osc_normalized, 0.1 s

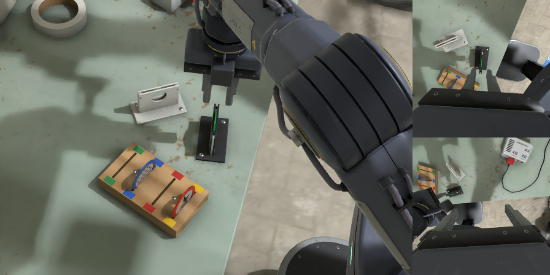R 443 -256 283, 0 0 -100, 0 -100 0, 110. L 438 -95 126, 0 0 -100, -98 -18 0, 24. Camera 349 499 884, 9 -56 -83, -96 -26 7

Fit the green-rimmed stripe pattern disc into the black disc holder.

[-0.002, 0.000, 0.001, 0.000, 0.000, 0.000, -1.00, -0.002, 0.002, 0.071, 0.000, 0.000, 0.000, 0.56]
